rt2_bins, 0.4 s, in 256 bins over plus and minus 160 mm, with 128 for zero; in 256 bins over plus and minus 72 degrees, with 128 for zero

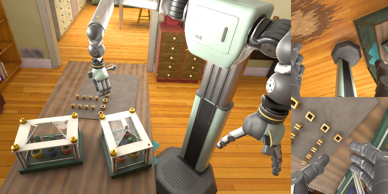R 487 -348 184, 1 2 -100, 2 100 2, 36, tips 0 -28 145, 23 26 147, 0 26 147, -23 25 147. L 448 383 377, -1 0 -100, 40 -92 0, 126, tips 0 76 145, 23 -74 147, 0 -74 147, -23 -74 147. Base. Camera 931 440 847, -56 -56 -61, -74 67 6

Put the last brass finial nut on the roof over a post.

0 98 61 112 128 129 139 182 128 128 128 128 128 128 128 128 128 128 128 128 128 128 128 128 128 128 0 128 128 128 128 128 128 128 128 128 128 128 128 128 128 128
